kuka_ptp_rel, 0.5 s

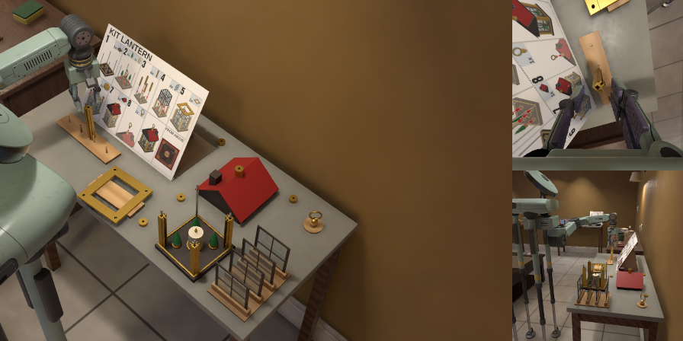R joints -80 103 79 96 75 99 100, 667 259 168, 0 0 -100, -88 48 0, 44. Torso joints 618. Base. Camera -303 -812 1504, 59 30 -75, 54 -84 8

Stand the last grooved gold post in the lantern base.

PTP_REL {A1 -0.55, A2 -2.79, A3 2.95, A4 2.49, A5 2.97, A6 -2.99, A7 -1.33}
GRIP(32.3)
